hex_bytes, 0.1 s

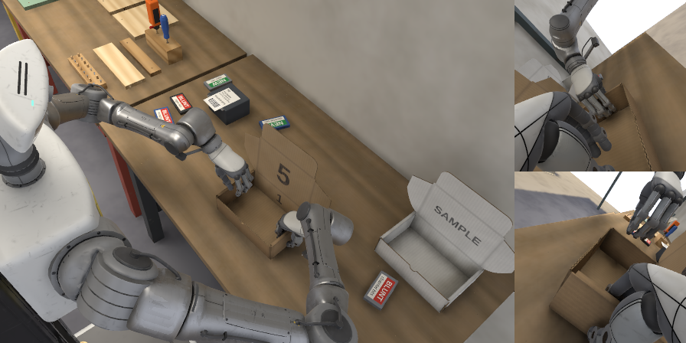R 120 1147 680, -5 100 4, -70 -7 71, 5, tips 18 44 133, 24 65 135, 6 65 135, -11 65 131. L -37 1062 807, 16 99 -4, -82 15 55, 17, tips 16 -32 134, 25 -65 135, 6 -66 135, -11 -63 131. Base. Camera 1176, 2 77 64, 100 -3 0

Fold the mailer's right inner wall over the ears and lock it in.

8017FC800800800800FFF8008008008008008008008008008008008008957177FC8347BF72DDEB80080080080080080080080C7FF80080E800800800800
